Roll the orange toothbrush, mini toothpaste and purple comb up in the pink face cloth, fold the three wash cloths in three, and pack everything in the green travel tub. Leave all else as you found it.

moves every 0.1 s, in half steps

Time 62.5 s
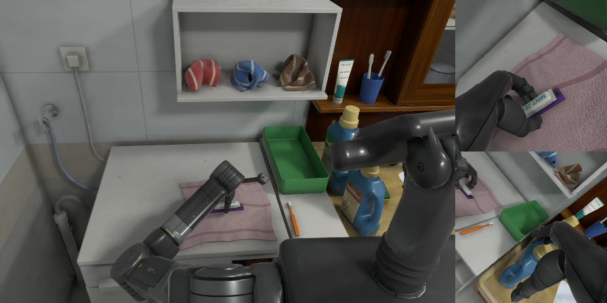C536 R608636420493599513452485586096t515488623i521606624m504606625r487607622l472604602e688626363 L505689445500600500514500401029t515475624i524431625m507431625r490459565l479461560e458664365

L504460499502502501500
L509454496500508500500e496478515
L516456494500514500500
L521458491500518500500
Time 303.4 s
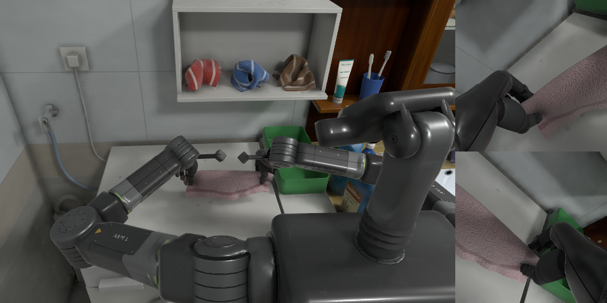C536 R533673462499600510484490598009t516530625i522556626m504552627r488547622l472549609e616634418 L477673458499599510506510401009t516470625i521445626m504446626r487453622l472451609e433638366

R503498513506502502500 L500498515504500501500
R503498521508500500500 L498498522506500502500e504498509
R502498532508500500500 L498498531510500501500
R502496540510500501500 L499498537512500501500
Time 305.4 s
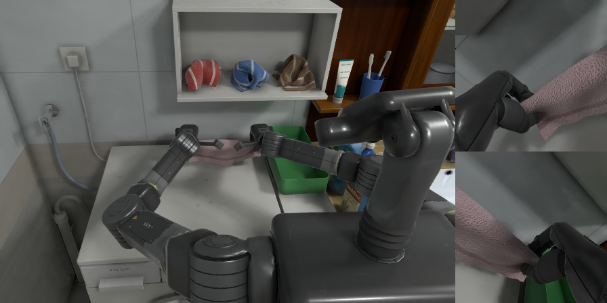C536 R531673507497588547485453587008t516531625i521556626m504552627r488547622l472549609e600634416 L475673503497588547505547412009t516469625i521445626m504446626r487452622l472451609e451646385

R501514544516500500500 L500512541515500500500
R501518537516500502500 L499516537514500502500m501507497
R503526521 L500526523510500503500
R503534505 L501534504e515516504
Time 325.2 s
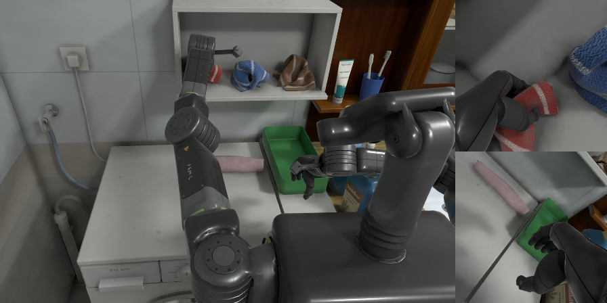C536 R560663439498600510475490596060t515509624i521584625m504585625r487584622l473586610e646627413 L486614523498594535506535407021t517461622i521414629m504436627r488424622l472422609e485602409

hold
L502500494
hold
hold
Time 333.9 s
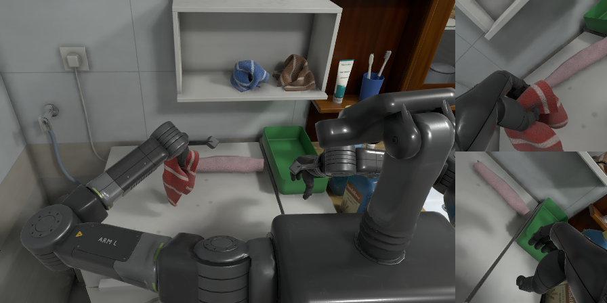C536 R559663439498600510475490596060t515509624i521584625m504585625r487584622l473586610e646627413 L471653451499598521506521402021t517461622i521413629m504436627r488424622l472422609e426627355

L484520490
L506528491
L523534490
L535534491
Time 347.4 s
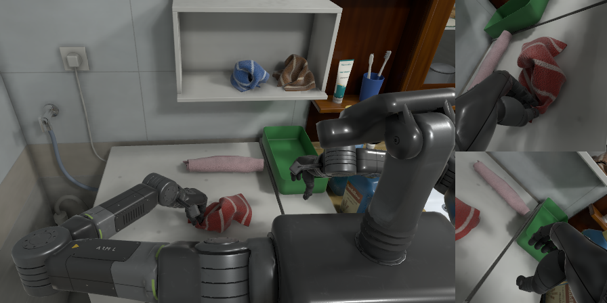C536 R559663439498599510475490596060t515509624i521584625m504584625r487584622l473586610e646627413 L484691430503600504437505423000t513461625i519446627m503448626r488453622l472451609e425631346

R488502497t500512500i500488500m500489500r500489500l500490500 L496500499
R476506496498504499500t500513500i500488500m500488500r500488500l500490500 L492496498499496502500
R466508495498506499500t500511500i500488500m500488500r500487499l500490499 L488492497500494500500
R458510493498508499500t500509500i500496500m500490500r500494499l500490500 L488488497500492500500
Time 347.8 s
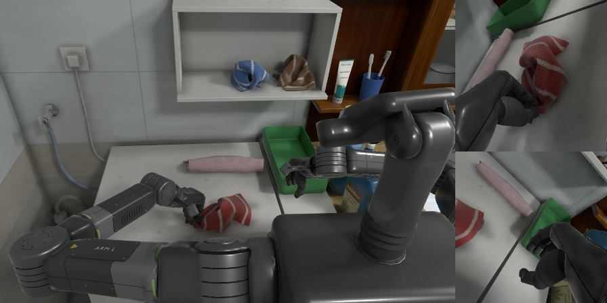C536 R553664438498600509478491597032t515523624i521570625m504571625r487570622l473574609e640628415 L482691430503600503439504421000t513461625i519446627m503448626r488453622l472451609e424630345

R456510493500506500500t500502500i500496500m500495500r500494500l500496500 L488488497500492500500
R456512493500506500500t500502500i500496500m500496500l500496500 L489488495500492500500
R459512491498508499500t500499500i500499500m500501500e446504511 L489492495500492500500
R457512491498508499500t500504499i500498500m500499500e444502510 L488492497500492500500
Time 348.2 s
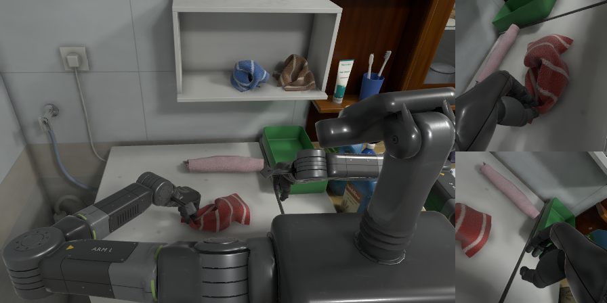C536 R544667437499600508483492598026t515526624i521567625m504567625r487566622l473569609e629630417 L479689429502600504444504418000t513461625i519446627m503448626r488453622l472451609e423628343

R454510492498508499500t500501500i500499500m500499500l500499500e444504508 L488492497500492500500
R454512492498508501500t500502500m500499500e445508504 L488492497499492502500
R456512493498508501500t501506499i500496499m500498499 L488494497499492502500
R459516491500508500500t500500501i500499500m500500501 L488496497500492500500
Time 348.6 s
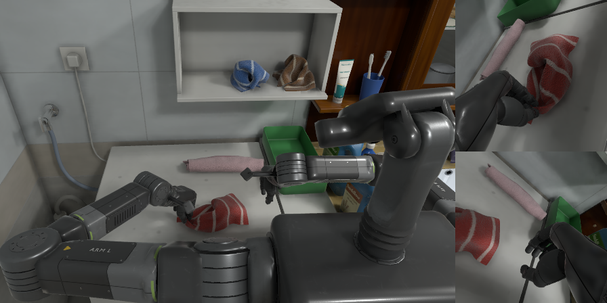C536 R534670435499600506489494599020t515530624i521564625m504565625r487566622l473568609e617631418 L476688429502600503449504414000t513461625i519446627m503448626r488453622l472451609e423627342

R461520492500510500500t500505499i500497500m500498500 L488496497500490500500
R463522492498512499500t500497501i500502501m500501501 L488496497500490500500
R463526490498514501500t500499500 L488496497500492500500
R465526491498514501500i500502500m500501500 L488496497500492500500
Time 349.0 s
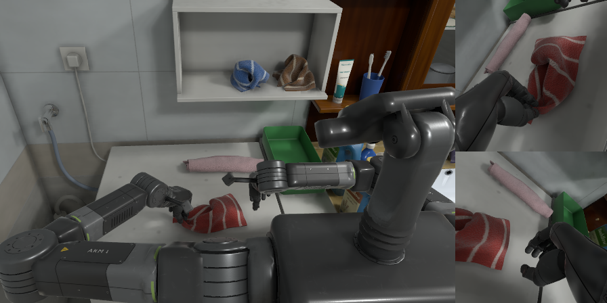C536 R525676433500600504498496600021t515529624i521565626m504566626r487566622l473568609e606635417 L473688428502600503454504411000t513461625i519446627m503448626r488453622l472451609e423626340

R469522492500514500500e454498494 L488496497500492500500
R479516494500510500500e465484499 L492498498
R488508497500506500500e479484501 L496498499
R497504497e490492499 L500498500499498502500
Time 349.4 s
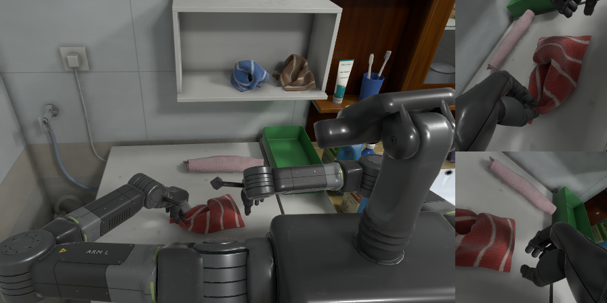C536 R521679433501600504504496600022t515529624i521565625m504566625r487566622l473568609e599633416 L471688428502600503457504410000t513461625i519446627m503448626r488453622l472451609e422625339

hold
hold
hold
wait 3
L504498499
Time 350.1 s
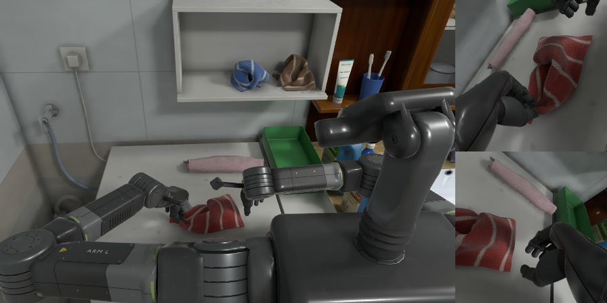C536 R521679433500600504504496600022t515529624i521565625m504566625r487566622l473568609e599633416 L471688428501600503457503410000t513461625i519446627m503448626r488453622l472451609e422625339

hold
hold
hold
R498502499500496500500
R492506498500492500500
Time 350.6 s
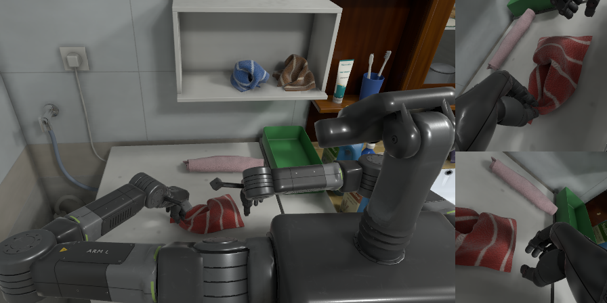C536 R520680433500600504502496600022t515529624i521565625m504566625r487566622l473568609e599633416 L471688428501600503457503410000t513461625i519446627m503448626r488453622l472451609e422625339

R489510495500486500500
R487514495500482500500
R485518494499482502500
R483518494499482502500
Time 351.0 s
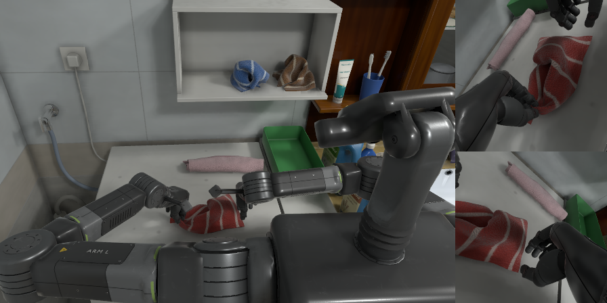C536 R517683432500600504490496599022t515529624i521565625m504566625r487566622l473568609e599634416 L471688428501600503457503410000t513461625i519446627m503448626r488453622l472451609e422625339

R485518494502482501500
R486522496502482501500
R488526497500488500500e497522495
R490528497e495538488
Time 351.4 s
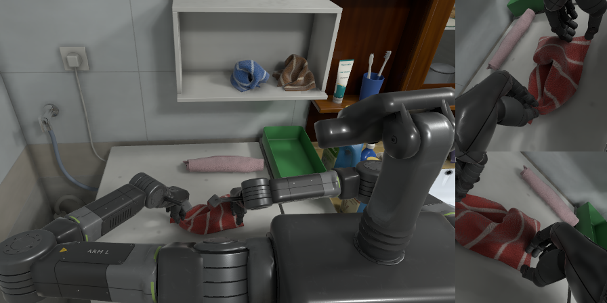C536 R514689431500600504480496598022t515529624i521566625m504566625r487566622l473568609e599637415 L471688428501600503457503410000t513461625i519446627m503448626r488453622l472451609e422625339

R495526497500498500500
R499520498
R501512498
L502498499
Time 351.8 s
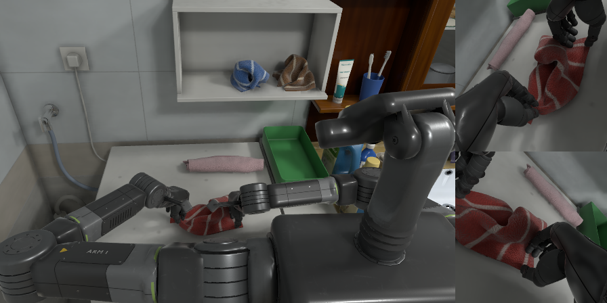C536 R513691431499600505479495598021t515529624i521565625m504565625r487566622l473568609e598641414 L471688428501600503457504410000t513461625i519446627m503448626r488453622l472451609e422625339

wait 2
Rt500504500i500497501m500495500r500494500l500495500
hold
Rt500504500i500497500m500495500r500494500l500495500
Rt500504500i500494500m500495500r500494499l500495500
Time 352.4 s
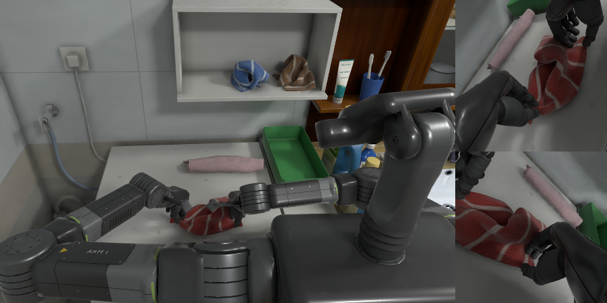C536 R513691431499600505479495598015t515532624i520563626m504561625r487560622l473563609e598641414 L471688428501600503457503410000t513461625i519446627m503448626r488453622l472451609e422625339

Rt500504500m500495500r500494500l500495500
Ri501500500m500495500r500494500l500495500
Rt500504500m500494500r500495500l500495500
Rt500505500m500494500r501494500l500495500
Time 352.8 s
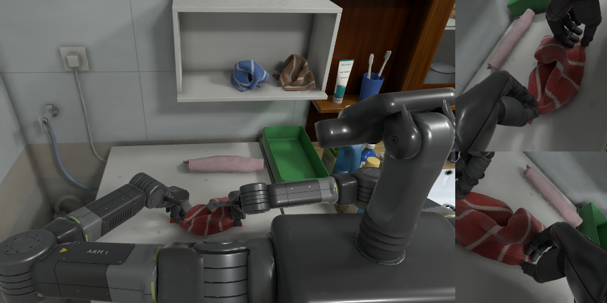C536 R513691431499600505479495598009t515535624i521562625m504555626r487553622l472557609e598641414 L471688428501600503457503410000t513461625i519446627m503448626r488453622l472451609e422625339

Rm500494500r500494500l500495500
Rt500506499m500494499l500494500
R503508497t500507499m500494499l500495500
hold
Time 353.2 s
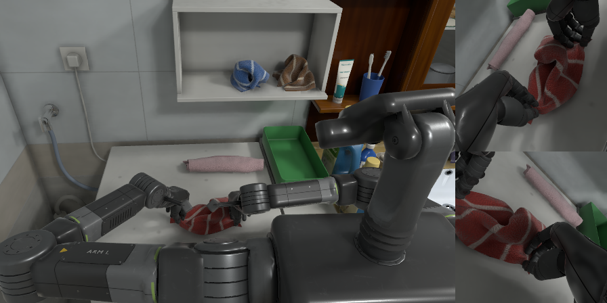C536 R513691431499600505479495598002t515538625i521563625m504548625r487548622l472551610e598641414 L471688428501600503457504410000t513461625i519446627m503448626r488453622l472451609e422625339

Rt500506500
Rt500506500
Rt501507500
Rt501507498i500498499r501502500l500502500
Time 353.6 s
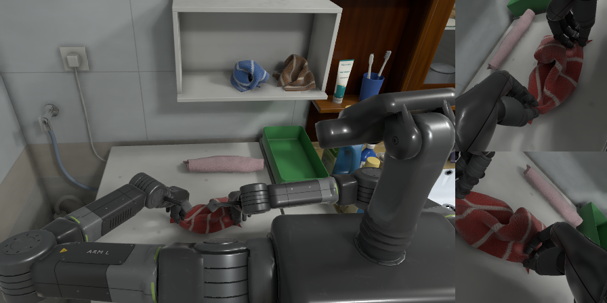C536 R513691431499600505479495598000t514541626i521563625m504547626r487547622l472549609e598641414 L471688428501600503457504410000t513461625i519446627m503448626r488453622l472451609e422625339

Rt502514495i499492498m501496498r500501500l500501500
Rt503523491i499487497m501494497r500499500l500499500
Rt503525490i499486496m501493496
Rt503523490
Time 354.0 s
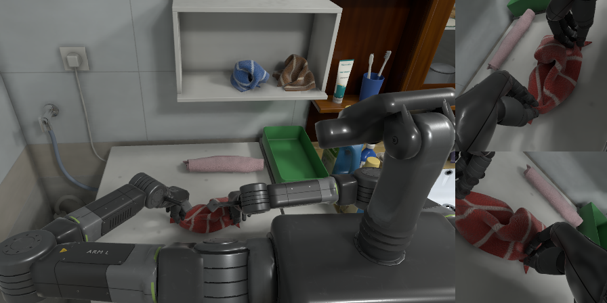C536 R513691431499600505479495598000t515545625i521563626m504547625r487547622l472549609e598641414 L471688428501600503457504410000t513461625i519446627m503448626r488453622l472451609e422625339

hold
hold
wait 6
R506502500 L501492502
R510494501 L501486502500496500500
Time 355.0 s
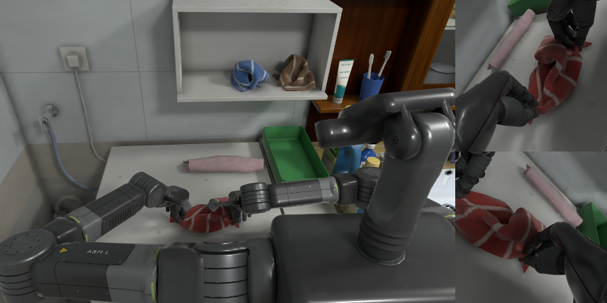C536 R513691431499600505479495598000t516545625i521562625m505547625r487547622l472549609e598641414 L471687429501600503458503409000t513461625i519446627m503448626r488453622l472451609e422625339

R514484504 L501480504502494499500
R515474506500498500500 L502478507502494499500
R514468508 L502476507500494500500
R514466508 L503474505500494500500
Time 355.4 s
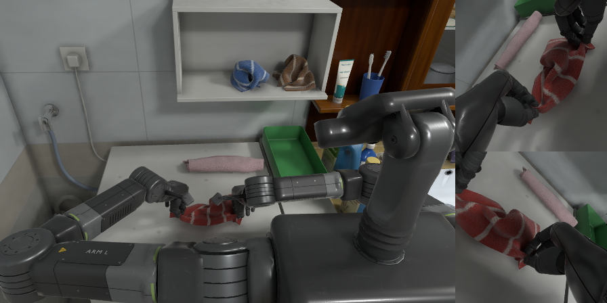C536 R516686433499600505478495597000t516546624i521562625m505547625r487547622l472549609e601639415 L471683430502600504462504408000t512461625i519446627m503448626r488453622l472451609e422624339

R514466508 L501474504500494500500
R515468506500498500500 L501476504500494500500
R512472503 L501480504502494501500
R512478503 L501484504
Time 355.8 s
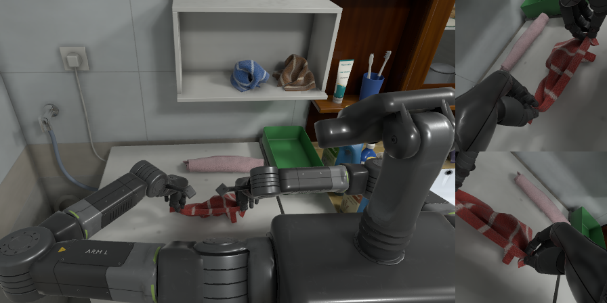C536 R518680434499600505477495597000t516546624i521562625m505547625r487547622l472549609e604636416 L471678431502600505466505406000t512461625i519446627m503448626r488453622l472451609e422624339

L501490502500498500500
R504496501
hold
hold
hold
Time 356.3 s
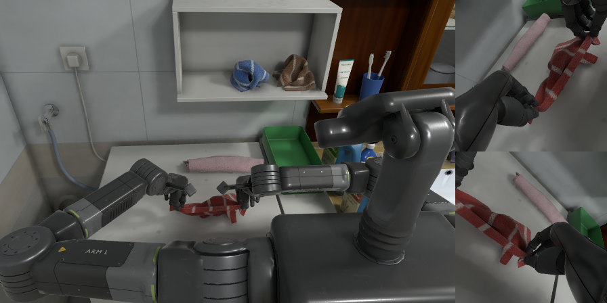C536 R518679434499600505477495597000t516546624i521562625m505547625r487547622l472549609e604636416 L471678432502600505466505406000t512461625i519446627m503448626r488453622l472451609e422624340

R504490501 L504490501499498502500
R507482506502500501500e503484505 L505482505500496500500
R509468513 L509468513502494501500
R511454519502500501500 L511456519502492501500
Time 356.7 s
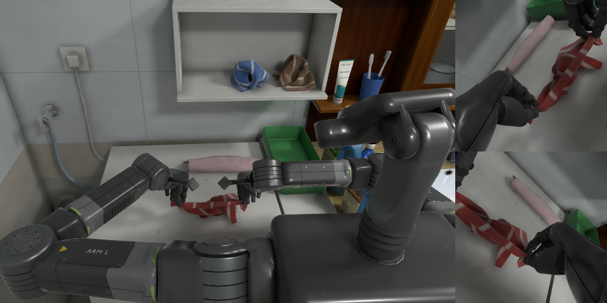C536 R519675436499600506477494597000t516546624i521562625m505547625r487547622l472549609e605633417 L472673434502600505470506405000t512461625i519446627m503448626r488453622l472451609e423624341

R512444524502500501500 L512448524502488501500
R514442526 L514444526502488501500
R514444526502500501500 L514444526502488501500
R514442526 L513442528502488499500
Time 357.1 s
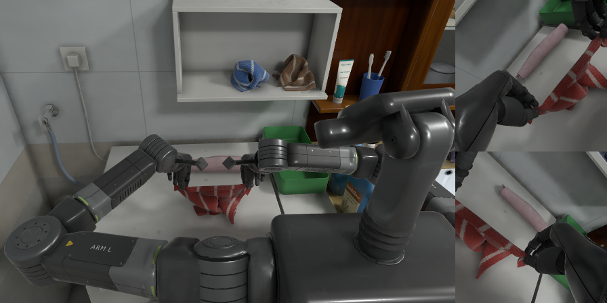C536 R522663442499600507477493597000t516546624i521562625m505547625r487547622l472549609e607627418 L475662439501600507478507403000t512461625i519446627m503448626r488453622l472451609e424626348

R511442528504500501500e507464504 L511442528504490499500
R511440530e505462503 L511444530504492501500
R509442529504502501500e503466503 L511444530504492501500
R508444531504502501500e499470502 L508446531504492499500
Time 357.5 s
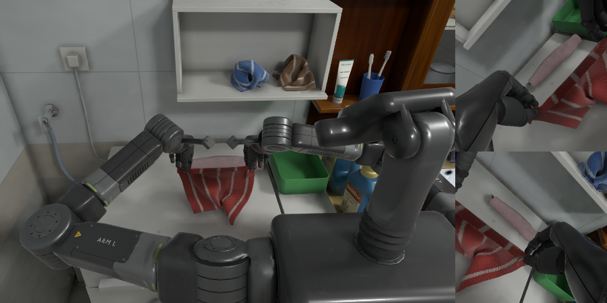C536 R523651449498600509478491597000t516546624i521562625m505547625r487547622l472549609e608620419 L476651446501600509484510402000t512461625i519446627m503448626r488453622l472451609e426627356

R508444531504502501500e502470501 L508444531504492499500t505474490
R508442531506502502500 L508444531504492499500
R508444531 L508444531504494501500
R508444531504500501500 L508444531504494501500
